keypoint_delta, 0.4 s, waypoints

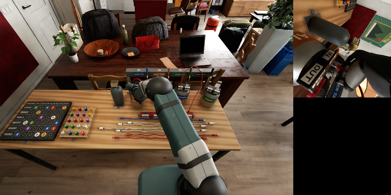R -100 711 760, 26 35 90, -96 0 27, 1, tips 18 36 105, 18 60 107, 6 45 63. Base. Camera 949, 0 76 65, 100 0 0

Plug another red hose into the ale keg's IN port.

R498513500497500501506500499t502520488i505478485m500500500 B500500500
